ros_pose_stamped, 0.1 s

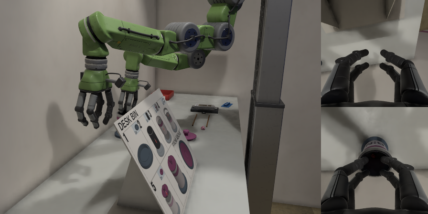R 482 155 117, 14 0 -99, 0 100 0, 27, tips 18 -21 146, 18 22 147, -18 21 147, -18 -21 147. L 416 610 211, 6 -1 -100, 21 98 0, 26, tips 19 21 146, 18 -21 147, -18 -21 147, -18 21 146. Base. Camera 61 1347 465, 21 -94 -26, -97 -22 2
right_pose: {position: {x: 0.4816, y: 0.1548, z: 0.1173}, orientation: {x: -0.002, y: 0.998, z: 0.001, w: 0.069}}
right_gripper: {position: 0.0270}
right_thumb: {thumb_x: 0.0183, thumb_y: -0.0208, thumb_z: 0.1462}
right_index: {index_x: 0.0184, index_y: 0.0222, index_z: 0.1469}
right_middle: {middle_x: -0.0184, middle_y: 0.0209, middle_z: 0.1468}
right_ring: {ring_x: -0.0184, ring_y: -0.0208, ring_z: 0.1467}
left_pose: {position: {x: 0.4165, y: 0.6104, z: 0.2109}, orientation: {x: 0.103, y: 0.994, z: -0.001, w: 0.028}}
left_gripper: {position: 0.0260}
left_thumb: {thumb_x: 0.0188, thumb_y: 0.0206, thumb_z: 0.1462}
left_index: {index_x: 0.0184, index_y: -0.0214, index_z: 0.1466}
left_middle: {middle_x: -0.0184, middle_y: -0.0212, middle_z: 0.1470}
left_ring: {ring_x: -0.0184, ring_y: 0.0211, ring_z: 0.1463}
base: {forward: 0.0000, left: 0.0000, turn_left: 0.000}

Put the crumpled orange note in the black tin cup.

right_pose: {position: {x: 0.4855, y: 0.1335, z: 0.1435}, orientation: {x: -0.001, y: 0.998, z: 0.001, w: 0.069}}
right_gripper: {position: 0.0353}
right_thumb: {thumb_x: 0.0183, thumb_y: -0.0246, thumb_z: 0.1462}
right_index: {index_x: 0.0184, index_y: 0.0262, index_z: 0.1469}
right_middle: {middle_x: -0.0184, middle_y: 0.0241, middle_z: 0.1468}
right_ring: {ring_x: -0.0184, ring_y: -0.0248, ring_z: 0.1467}
left_pose: {position: {x: 0.4162, y: 0.6103, z: 0.2110}, orientation: {x: 0.103, y: 0.994, z: -0.001, w: 0.028}}
left_gripper: {position: 0.0264}
left_thumb: {thumb_x: 0.0188, thumb_y: 0.0203, thumb_z: 0.1461}
left_index: {index_x: 0.0184, index_y: -0.0221, index_z: 0.1471}
left_middle: {middle_x: -0.0184, middle_y: -0.0211, middle_z: 0.1470}
left_ring: {ring_x: -0.0184, ring_y: 0.0216, ring_z: 0.1472}
base: {forward: 0.0000, left: -0.0001, turn_left: 0.000}
